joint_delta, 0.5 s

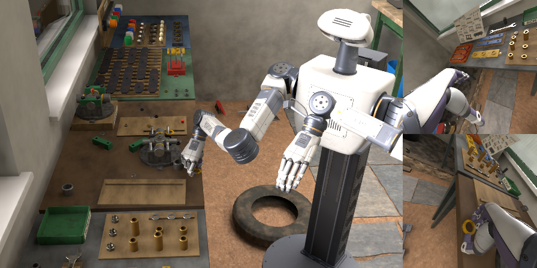R joints 68 -11 112 123 -30 -106 -131, 340 -419 -4, 0 0 -100, 97 24 0, 19, tips 16 23 107, 17 70 107, 6 44 69, -10 40 61, -21 40 55. L joints 102 35 -80 123 70 -97 85, 475 74 302, 0 0 -100, -100 0 0, 96, tips 15 12 123, 21 -106 124, 4 -106 125, -13 -107 122, -28 -104 102. Torso joints 681. Base. Camera 1435 559 1085, -64 -56 -52, -66 75 1

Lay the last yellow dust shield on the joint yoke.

R546518503514444497463485t501511496i501489496m500500495r500500496l500501496 L500501500501500500500500 B500500500
